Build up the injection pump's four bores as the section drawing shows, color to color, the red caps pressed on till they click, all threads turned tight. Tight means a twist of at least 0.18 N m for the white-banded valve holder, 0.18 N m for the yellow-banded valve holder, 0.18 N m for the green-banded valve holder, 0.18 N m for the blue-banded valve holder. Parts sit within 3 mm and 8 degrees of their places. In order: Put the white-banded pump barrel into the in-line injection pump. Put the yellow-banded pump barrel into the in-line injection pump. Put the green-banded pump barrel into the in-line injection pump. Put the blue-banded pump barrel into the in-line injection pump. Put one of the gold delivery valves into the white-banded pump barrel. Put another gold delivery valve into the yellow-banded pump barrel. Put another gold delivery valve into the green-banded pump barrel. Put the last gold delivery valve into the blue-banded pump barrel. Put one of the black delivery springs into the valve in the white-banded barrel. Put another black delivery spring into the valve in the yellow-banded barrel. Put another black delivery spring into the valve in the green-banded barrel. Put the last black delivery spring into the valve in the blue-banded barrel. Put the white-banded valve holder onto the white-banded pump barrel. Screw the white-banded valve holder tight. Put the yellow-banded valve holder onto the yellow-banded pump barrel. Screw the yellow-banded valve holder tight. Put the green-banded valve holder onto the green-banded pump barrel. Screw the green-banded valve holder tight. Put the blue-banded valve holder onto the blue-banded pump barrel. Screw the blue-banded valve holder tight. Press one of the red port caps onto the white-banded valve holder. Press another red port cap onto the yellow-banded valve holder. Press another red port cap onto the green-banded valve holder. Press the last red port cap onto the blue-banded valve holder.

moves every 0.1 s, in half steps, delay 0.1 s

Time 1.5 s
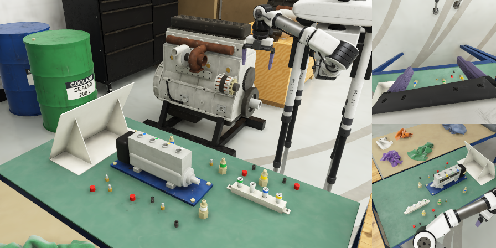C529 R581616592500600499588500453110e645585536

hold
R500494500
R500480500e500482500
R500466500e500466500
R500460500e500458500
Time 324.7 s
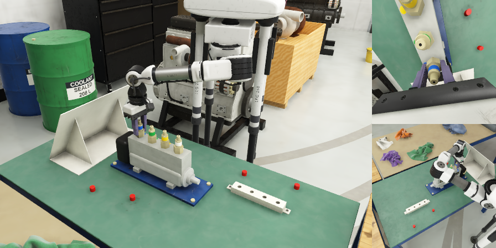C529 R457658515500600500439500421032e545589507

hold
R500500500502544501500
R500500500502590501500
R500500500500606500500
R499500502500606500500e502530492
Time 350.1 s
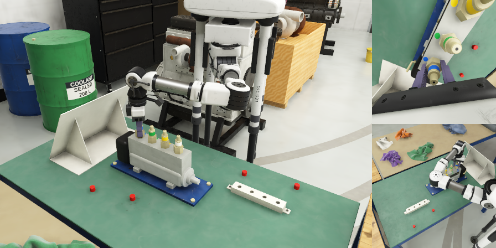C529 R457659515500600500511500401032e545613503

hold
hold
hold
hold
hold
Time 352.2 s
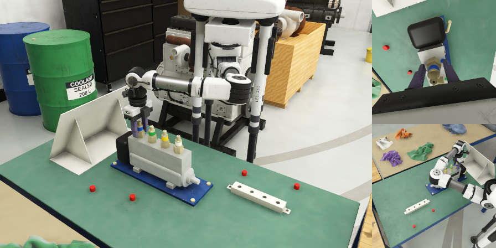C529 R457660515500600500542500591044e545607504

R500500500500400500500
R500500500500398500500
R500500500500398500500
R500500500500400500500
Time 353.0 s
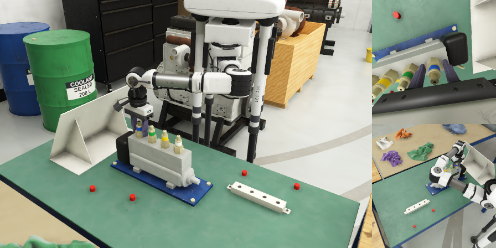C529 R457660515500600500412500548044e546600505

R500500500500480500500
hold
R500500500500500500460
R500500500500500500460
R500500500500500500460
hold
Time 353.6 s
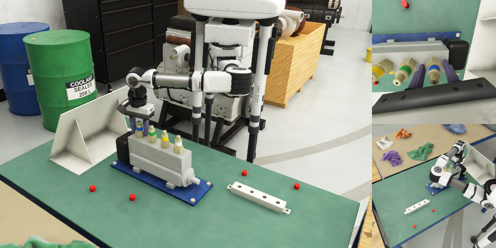C529 R457660515500600500408500539044e546600505

hold
R500500500500500500468
R500500500500508500500
R500500500500546500500
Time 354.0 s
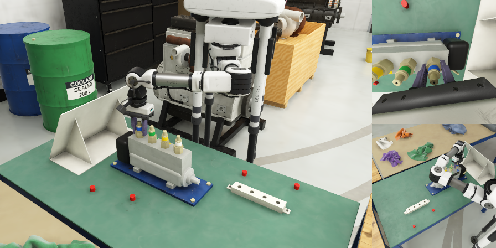C529 R457660515500600500408500540032e545600505

R500500500499586502500
R500500500499604502500e502524496
R500500500499606502500
R500500500499608502500
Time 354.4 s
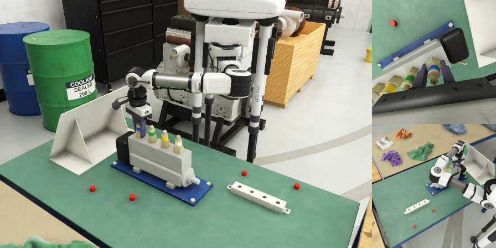C529 R457660515500600500450500586032e545604504

R500500500501608503500
R500500500502608501500
R502500501502608501500
R502500501502608501500
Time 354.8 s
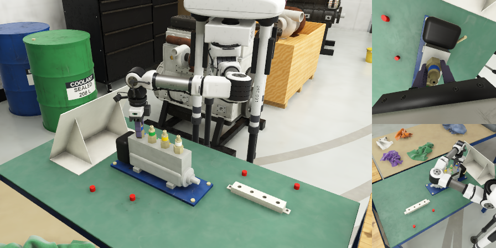C529 R457660515500600500528500596032e545606504

R502500501500608500500
R502500501502608501500e501520498
R502500501502608501500
R502500501500608500500
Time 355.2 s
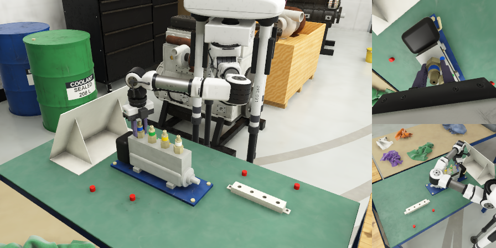C529 R457660515500600500589500545032e545609503

R502500501500608500500
R502500501500608500500
R502500501499604502500
R502500501501590503500
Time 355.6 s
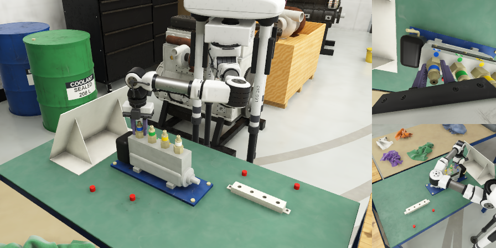C529 R457660515500600500594500467032e545611503

R502500501502572501500
R502500501500556500500
R502500501500546500500
R502500501502536501500e500508500
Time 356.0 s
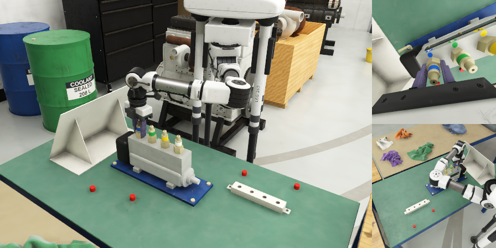C529 R457660515500600500566500425032e545611503

R502500501502530501500
R502500501500524500500
R502500501500516500500
R502500501500510500500
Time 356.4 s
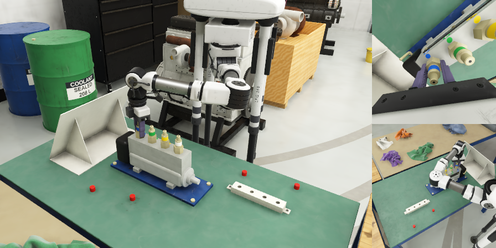C529 R457660515500600500550500413032e545612503

R502500501500506500500
R502500501500504500500
R502500501500504500500
R502500501500504500500
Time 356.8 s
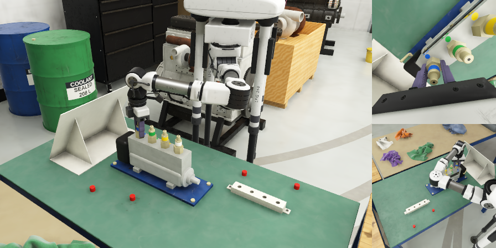C529 R457660515500600500546500411032e545612503

R502500501500504500500
hold
hold
R502500501500502500512
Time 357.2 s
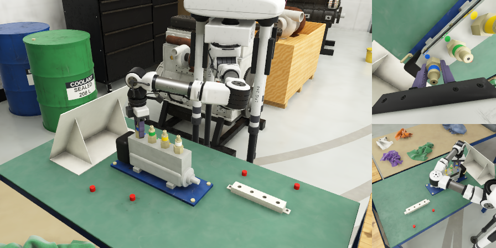C529 R457660515500600500545500411032e545612503

hold
hold
hold
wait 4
R500482500
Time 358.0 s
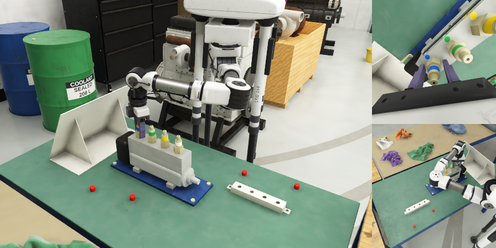C529 R457660515500600500544500410044e545612503

R500458500
R500430500
R505414498500496500492e503430508
R527424495500488500500e529434509
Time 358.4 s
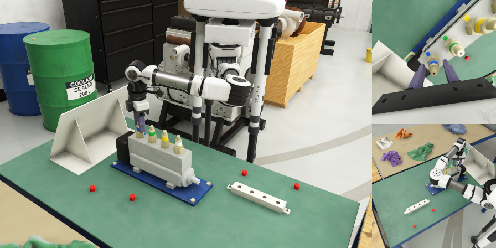C529 R457649515500600500544500410044e545603504

R554448488502480501500e553460509
R578486483502476501500e580492508
R592516481501472498500
R600530480501470498500
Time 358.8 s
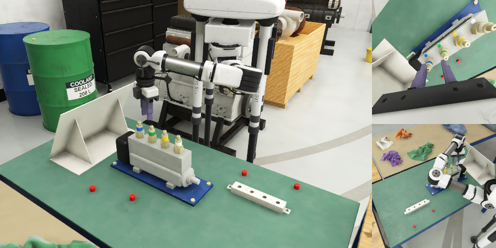C529 R470641513499600500558500418036e561599506

R600532480500468500500
R600532480500464500500
R600532480501462498500
R600532480501462498500
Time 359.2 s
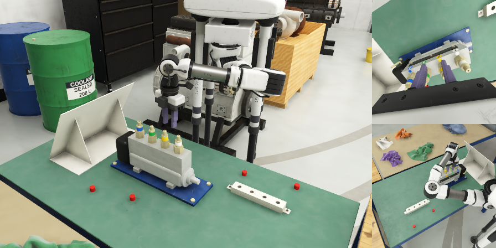C529 R492648509499600500577500436036e584604513

R600532480500460500500
R600532480500458500500
R600532480501458498500
R600530480501456498500
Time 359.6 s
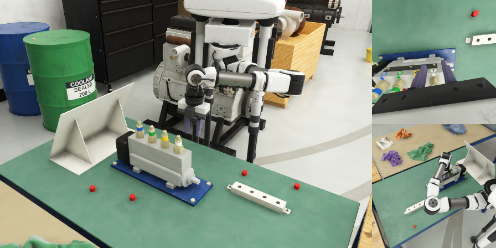C529 R514655505499600500593501462036e603608526

R600530480501456498500
R601532481500456500500
R601532481500456500500
R600532480501456498500
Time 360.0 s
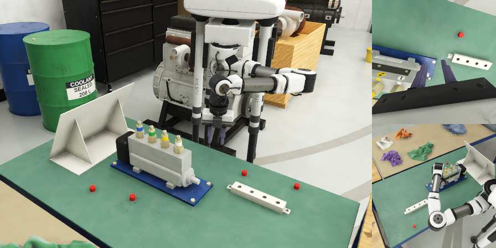C529 R536662501499600500600501495036e618612542

R598532479501456498500
R600532478500458500500
R601532481500458500500
R600532480501460498500e526520558
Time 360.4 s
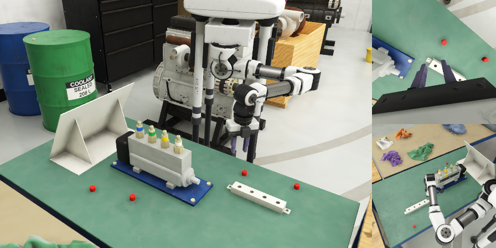C529 R558669497499600500596501528036e627616557

R600532480501460498500e520522551
R600532480499462497500
R600532480498464499500
R600530480500468500500
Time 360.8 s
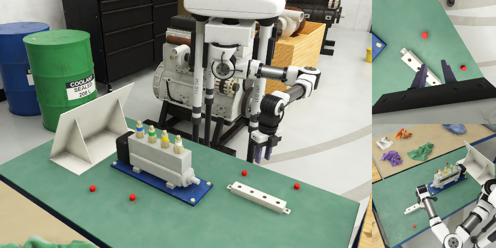C529 R580676493500600500584500555036e631620568

R600530480501470498500
R599532482501472498500
R594534482498474499500e503522521
R570540486498480499500
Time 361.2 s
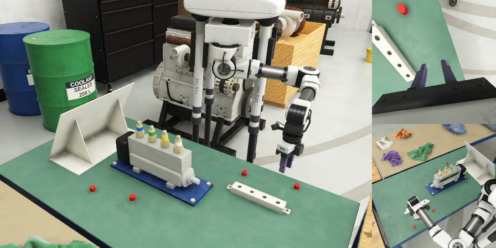C529 R602683489499600501569500572036e632623573

R541544492500486500500
R518538495
R505528498
R500516500
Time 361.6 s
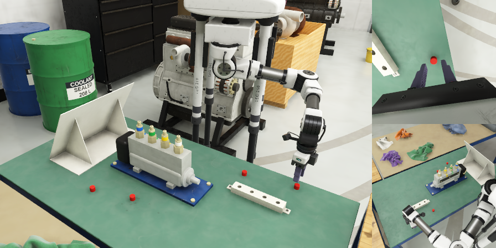C529 R610691487499600501563500578036e632627574

R500508500
hold
hold
hold
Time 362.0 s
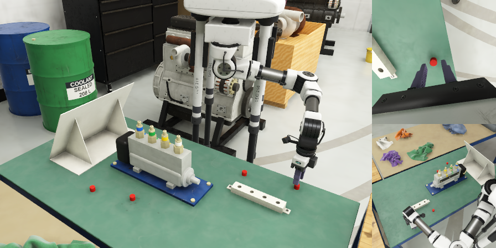C529 R610693487499600500563500578036e632628574

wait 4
R498514499
R499530497499500497500
R499534497
R499526497
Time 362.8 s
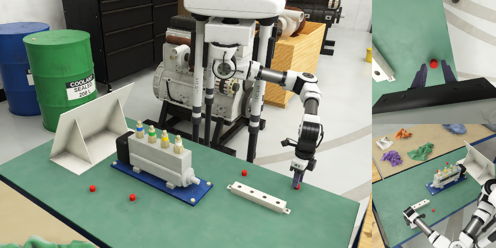C529 R610698487500600500563500578036e631630573

R498514499
R500508500
hold
hold
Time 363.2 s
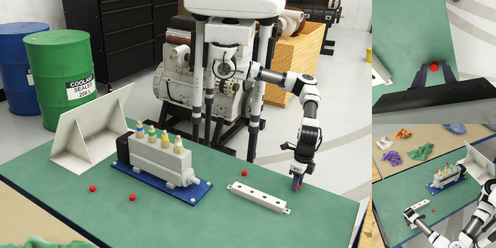C529 R610700487500600500563500578036e631631573

R500498500500500500464
hold
R500500500
hold
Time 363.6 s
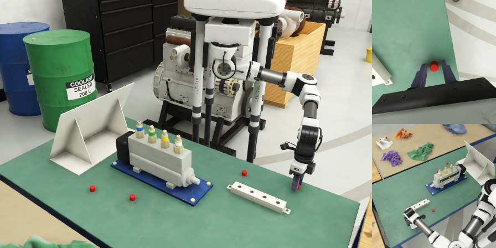C529 R610700487500600500563500578036e631631573

hold
hold
hold
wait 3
R498480499
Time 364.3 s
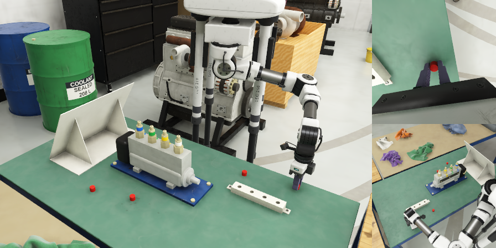C529 R610700487500600500563500578019e631631573

R493460501
R468444503
R440436501
R416440501e496478474
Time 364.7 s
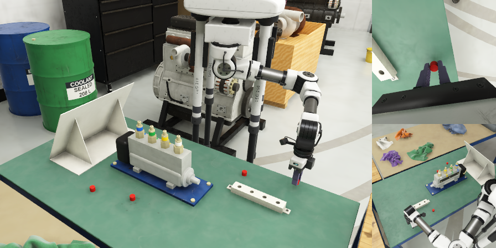C529 R605691487501600500563500578019e631625571

R404446502e492486465
R399450504
R402450503
R402452503
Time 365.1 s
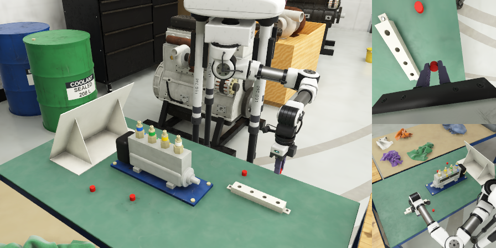C529 R584679487501600500563500578019e629621563

R400454502
R400452502
R402452503
R402452503
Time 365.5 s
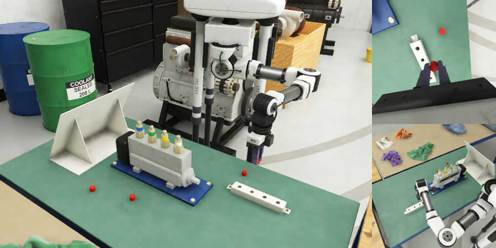C529 R562668487501600500563500578019e623615550

R400452502
R399452504
R401452505
R402452503e440480435
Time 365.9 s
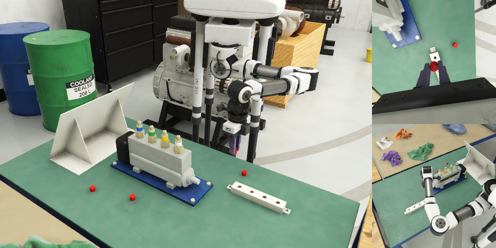C529 R541658488501600500563500578019e613608535

R402452501e434478437
R402452503e430470441
R400452502e426464446
R400452502
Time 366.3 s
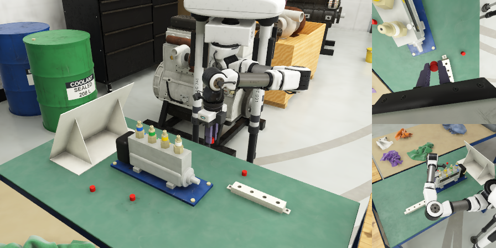C529 R519647488501600500563500578019e597602522

R403454504
R417470504
R436486501
R464506501
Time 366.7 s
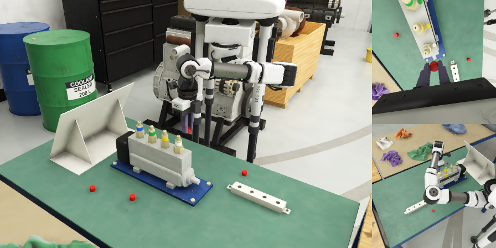C529 R500639489501600500563500578019e582596514

R487520500
R498518499
R500510500
hold
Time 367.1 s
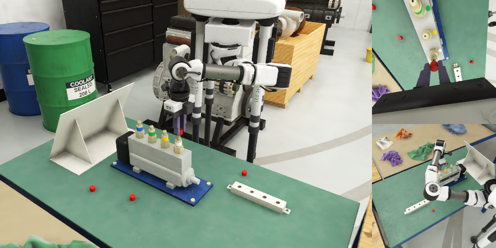C529 R496642489500600500563500578019e581598513

hold
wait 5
R499502502
R496504505
R493506506502500501500
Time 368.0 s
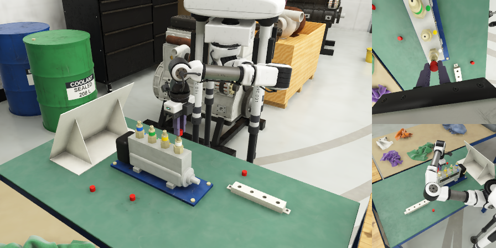C529 R496642489500600500563500578019e581598513

R493508506
R497510503
R499510502
R500510500
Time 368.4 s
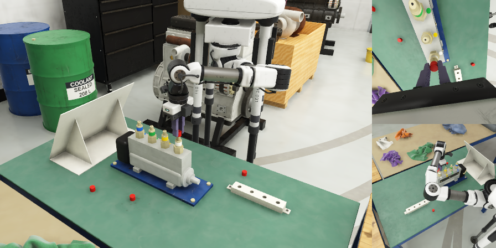C529 R495644490500600500563500578019e581599513

R500512500
R500512500
R500512500
R500512500
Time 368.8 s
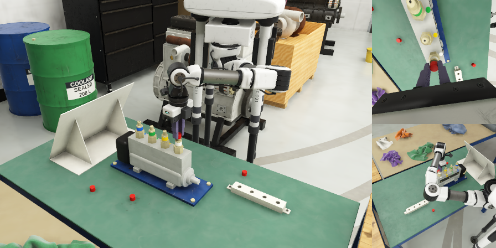C529 R495647490500600500563500578019e581600512

R500512500
R500512500
R500514500
hold
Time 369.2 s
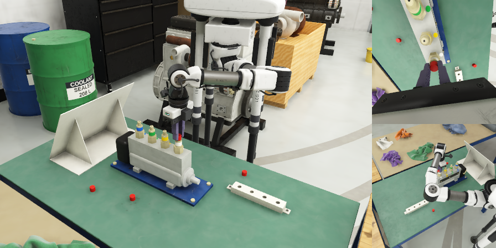C529 R495648490500600500563500578019e581601512

hold
R500506500
R500502500
R500498500
R500496500
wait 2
R500500500
hold
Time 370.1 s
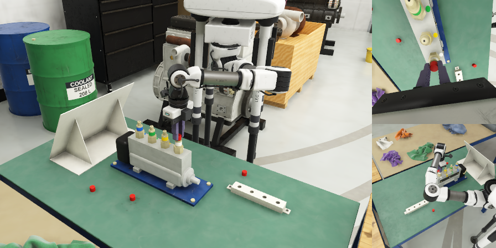C529 R495648490500600500563500578019e581601512

hold
hold
R500500500500500500516
hold
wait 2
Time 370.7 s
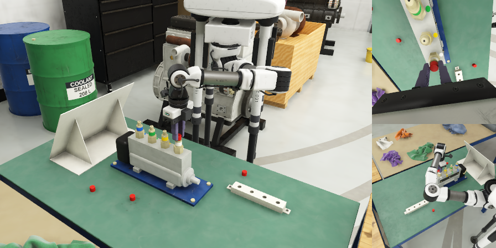C529 R495648490500600500563500578036e581601512

hold
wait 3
R500478500
R504458500
R526460505
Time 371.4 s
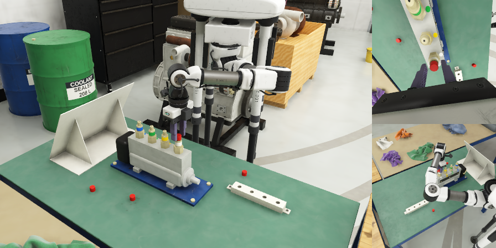C529 R495645490500600500563500578035e581598513

R551476513
R574512516
R586546520
R590560520
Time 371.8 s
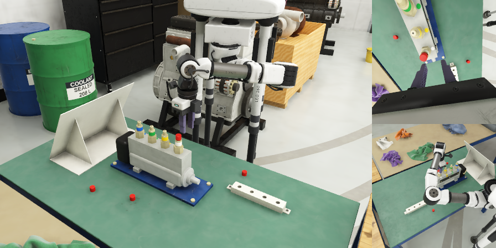C529 R508643493500600500563500578035e594600520

R591562522
R591562522
R591560522
R591560522
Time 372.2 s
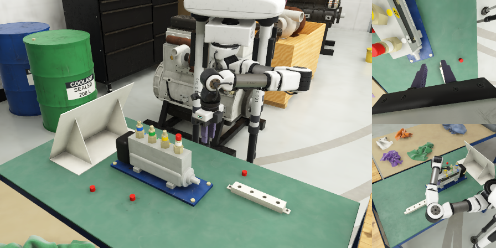C529 R527657498500600500563500578035e612609534

R591562522
R589562521
R589562521
R586564520e546542587
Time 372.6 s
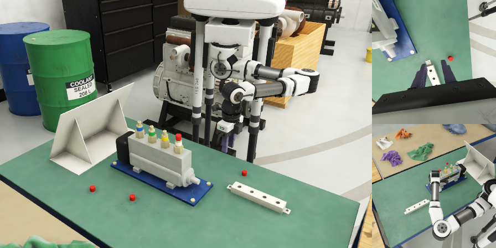C529 R547671503500600500563500578035e625617552

R578568518e536540580
R553572514
R528568506
R512552503
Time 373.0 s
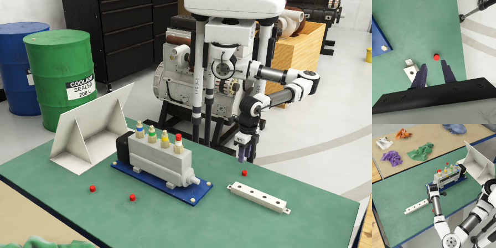C529 R561686507500600501563500578035e629625565

R504534502
R500518500
R500508500
hold
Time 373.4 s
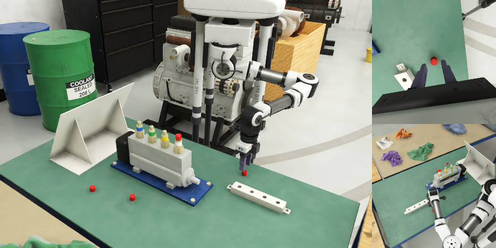C529 R562692507500600501563499578035e629627565

R501500498
hold
hold
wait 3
R500516500
